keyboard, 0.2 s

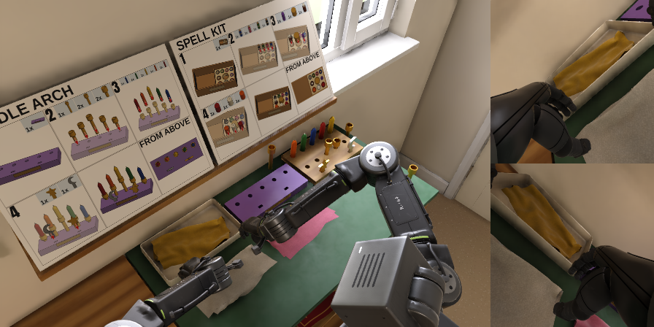R 17 1028 669, 0 100 0, -65 0 76, 46, tips 13 10 104, 17 69 105, 3 69 105, -10 69 102, -23 71 92. L -126 1026 546, 0 100 0, 65 0 -76, 45, tips 13 -10 104, 18 -68 105, 3 -68 105, -11 -69 102, -23 -71 91. Base. Camera 1091, 0 72 70, 100 0 0

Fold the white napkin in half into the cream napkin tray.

R> a6 f12 w1 k1 l1 x7 thumb 0 8 0 index 0 -4 0 middle 0 -2 0 ring 0 -2 0 little 0 -2 0 L> a2 f14 w2 k1 x6 thumb 0 -6 0 index 0 2 0 ring 0 2 0 little 0 2 0
